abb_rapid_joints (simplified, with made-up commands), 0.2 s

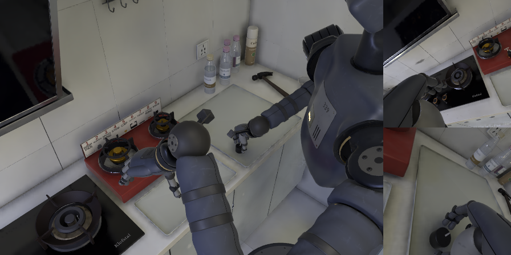R joints -30 40 -19 116 -14 -83 109, 258 -374 37, 0 0 -100, 37 -93 0, 45, tips 15 17 125, 24 77 125, 7 77 125, -10 40 66, -21 39 59. L joints 63 46 -46 123 61 -91 38, 494 150 435, 0 0 -100, -91 41 0, 96, tips 15 12 123, 21 -106 124, 4 -106 125, -13 -107 122, -28 -104 102. Torso joints 874. Base. Camera 357 603 1026, 8 -73 -67, -100 -8 -3
T_ROB_R: MoveAbsJ [-30.2,39.9,-19.3,116.2,-14.5,-82.6,108.9], v10, fine, tool0;
T_ROB_R: g_MoveTo 45.0;
T_ROB_R: Set_thumb [15.3,16.7,124.9];
T_ROB_R: Set_index [23.6,76.7,125.3];
T_ROB_R: Set_middle [6.7,76.7,125.3];
T_ROB_R: Set_ring [-9.7,40.0,65.7];
T_ROB_R: Set_little [-21.4,39.2,59.4];
T_ROB_L: MoveAbsJ [62.8,45.9,-45.9,123.4,61.0,-91.4,38.1], v10, fine, tool0;
T_ROB_L: g_MoveTo 96.0;
T_ROB_L: Set_thumb [15.1,12.0,123.1];
T_ROB_L: Set_index [21.1,-105.7,124.2];
T_ROB_L: Set_middle [4.0,-106.2,125.3];
T_ROB_L: Set_ring [-12.5,-106.9,121.5];
T_ROB_L: Set_little [-28.1,-104.4,102.2];
Set_torso [874.2];
Set_base [0.0,0.0,0.0];

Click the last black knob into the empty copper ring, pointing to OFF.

T_ROB_R: MoveAbsJ [-29.8,39.3,-19.6,114.7,-15.0,-81.7,109.1], v40, fine, tool0;
T_ROB_R: g_MoveTo 45.5;
T_ROB_R: Set_thumb [15.4,16.8,124.9];
T_ROB_R: Set_index [23.8,76.0,125.3];
T_ROB_R: Set_ring [-9.8,39.9,66.1];
T_ROB_R: Set_little [-21.7,39.4,58.9];
